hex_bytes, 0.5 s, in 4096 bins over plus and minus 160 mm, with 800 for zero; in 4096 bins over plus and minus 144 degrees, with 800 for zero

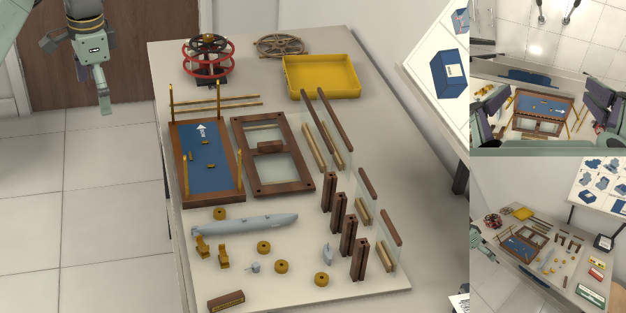R -261 667 1018, 0 100 0, -39 0 92, 120. Base. Camera 891, 0 62 78, 100 0 0

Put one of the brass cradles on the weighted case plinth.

8008008008008008000008707427ED
